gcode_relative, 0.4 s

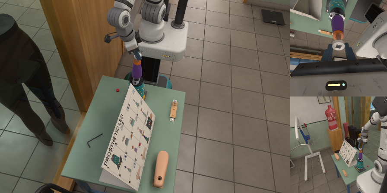R 380 -18 372, -15 34 -93, -92 -39 1, 34. Base. Camera 1109 108 1105, -56 -5 -82, -19 98 6

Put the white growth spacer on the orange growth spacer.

G91 G1 X0.0 Y0.7 Z-2.0 A0.0 B0.0 C0.0 S0.0
